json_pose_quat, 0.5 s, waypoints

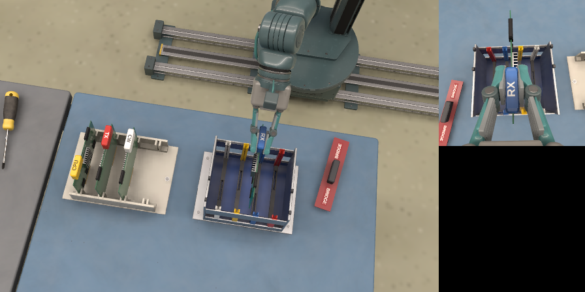R 861 -209 237, 73 -1 -68, -1 -100 1, 13. Base. Camera 1265 -276 1182, -38 -2 -92, -14 99 4
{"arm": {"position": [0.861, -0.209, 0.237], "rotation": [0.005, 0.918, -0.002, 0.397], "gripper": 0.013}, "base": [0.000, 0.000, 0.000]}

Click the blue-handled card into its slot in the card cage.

{"arm": {"position": [0.861, -0.191, 0.219], "rotation": [0.002, 0.918, 0.001, 0.397], "gripper": 0.000}}
